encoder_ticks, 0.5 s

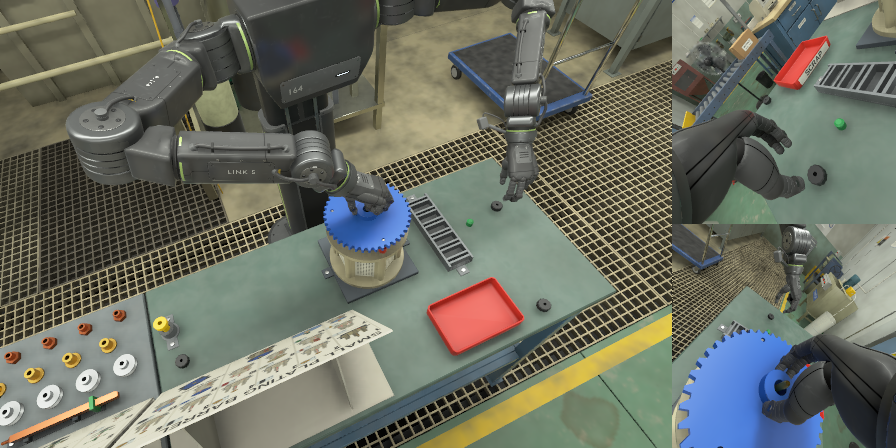R joints 104 45 -110 120 96 -40 -3, 432 -48 198, 0 1 -100, 27 96 1, 33, tips 13 14 105, 20 60 105, 5 60 106, -9 35 47, -18 35 43. L joints 94 79 -121 117 58 -32 31, 463 309 82, 0 0 -100, -92 39 0, 37, tips 12 -15 105, 20 -64 105, 6 -64 106, -9 -34 55, -18 -33 50. Torso joints 770. Base. Camera 837 -281 824, -53 21 -82, 44 90 -6
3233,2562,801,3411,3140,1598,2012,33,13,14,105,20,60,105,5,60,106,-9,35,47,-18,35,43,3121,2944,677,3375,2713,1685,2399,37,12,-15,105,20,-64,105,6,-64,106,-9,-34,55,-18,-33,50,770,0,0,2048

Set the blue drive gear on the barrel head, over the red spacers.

3217,2559,791,3409,3115,1612,2018,18,14,32,101,18,50,103,6,50,103,-9,36,47,-18,34,43,3121,2944,677,3375,2712,1685,2399,37,12,-15,105,20,-64,105,6,-64,106,-9,-34,56,-18,-33,50,770,0,0,2048
